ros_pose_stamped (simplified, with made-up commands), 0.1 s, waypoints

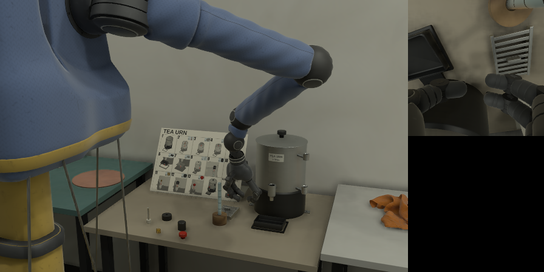R 781 -235 72, 27 -6 -96, 22 98 0, 25, tips 0 -25 158, 15 22 160, -15 23 160. Base. Camera -774 -906 779, 85 46 -26, 48 -88 -1
pose: {position: {x: 0.7806, y: -0.2353, z: 0.0721}, orientation: {x: 0.108, y: 0.984, z: -0.015, w: 0.140}}
gripper: {position: 0.0246}
thumb: {thumb_x: 0.0000, thumb_y: -0.0246, thumb_z: 0.1581}
index: {index_x: 0.0152, index_y: 0.0221, index_z: 0.1596}
middle: {middle_x: -0.0152, middle_y: 0.0228, middle_z: 0.1601}
base: {forward: 0.0000, left: 0.0000, turn_left: 0.000}

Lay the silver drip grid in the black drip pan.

pose: {position: {x: 0.7832, y: -0.2387, z: 0.0565}, orientation: {x: 0.111, y: 0.983, z: -0.018, w: 0.145}}
gripper: {position: 0.0241}
thumb: {thumb_x: 0.0000, thumb_y: -0.0242, thumb_z: 0.1587}
index: {index_x: 0.0152, index_y: 0.0228, index_z: 0.1594}
middle: {middle_x: -0.0152, middle_y: 0.0225, middle_z: 0.1600}
base: {forward: 0.0001, left: -0.0002, turn_left: 0.000}
